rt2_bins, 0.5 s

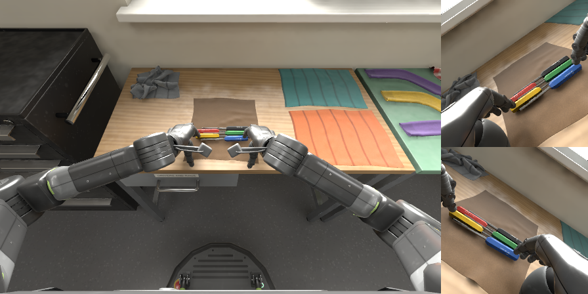R 443 -89 816, 13 14 -98, 99 3 14, 90, tips 15 -6 124, 21 99 125, 4 99 125, -13 100 122, -28 99 105. L 449 85 816, 13 -15 -98, -99 10 -14, 89, tips 15 6 124, 21 -98 127, 4 -99 125, -13 -100 121, -28 -99 105. Base. Head 0 52. Camera 99 0 1338, 56 0 -83, 0 -100 0

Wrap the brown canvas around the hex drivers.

0 120 128 124 130 113 123 15 128 128 128 128 128 128 128 128 128 128 128 128 128 128 128 120 128 124 126 114 132 16 128 128 128 128 128 128 128 128 128 128 128 128 128 128 128 128 128 128 128 128
